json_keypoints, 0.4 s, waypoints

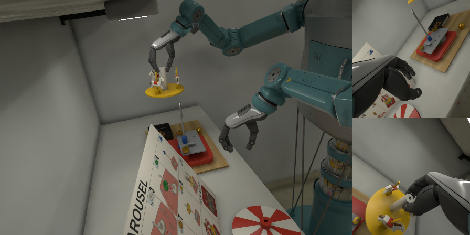R 625 -200 1121, 14 -1 -99, 99 0 14, 17, tips 15 30 124, 24 62 125, 7 61 125. L 438 111 940, 0 0 -100, -97 23 0, 36, tips 15 -21 124, 24 -72 125, 6 -72 125. Base. Camera 624 678 1338, -3 -90 -44, -99 9 -13
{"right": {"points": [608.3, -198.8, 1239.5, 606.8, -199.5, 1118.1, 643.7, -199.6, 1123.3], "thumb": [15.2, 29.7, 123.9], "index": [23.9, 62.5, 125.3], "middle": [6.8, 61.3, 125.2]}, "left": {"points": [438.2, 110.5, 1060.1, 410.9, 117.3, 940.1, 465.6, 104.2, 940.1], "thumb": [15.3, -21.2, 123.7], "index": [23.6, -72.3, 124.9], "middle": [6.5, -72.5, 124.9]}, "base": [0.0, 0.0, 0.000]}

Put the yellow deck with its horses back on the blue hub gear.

{"right": {"points": [566.3, -82.7, 1242.6, 571.2, -81.8, 1122.2, 593.3, -79.0, 1125.2], "thumb": [16.3, 47.1, 118.2], "index": [22.4, 53.5, 122.5], "middle": [6.3, 53.3, 122.1]}, "left": {"points": [438.4, 110.7, 1059.9, 410.8, 117.5, 940.0, 465.5, 104.2, 939.9], "thumb": [15.5, -21.5, 123.7], "index": [23.4, -72.8, 125.2], "middle": [6.5, -72.4, 124.9]}, "base": [0.0, 0.1, 0.000]}
